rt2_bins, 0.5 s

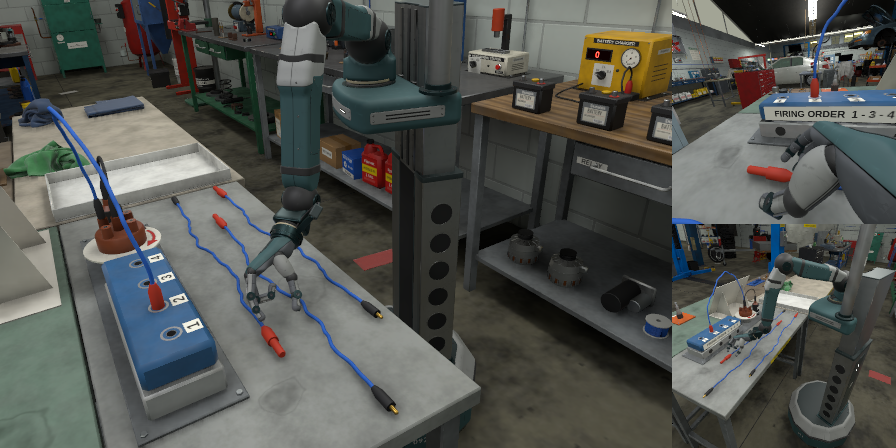R 388 535 869, -13 71 -69, 98 21 4, 32, tips 16 14 125, 15 79 125, 7 43 74. Base. Camera 415 1296 1414, -17 -88 -45, -98 21 -5

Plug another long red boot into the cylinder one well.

0 141 140 114 117 121 135 188 128 132 128 128 122 128 128 128 128 128 128 128
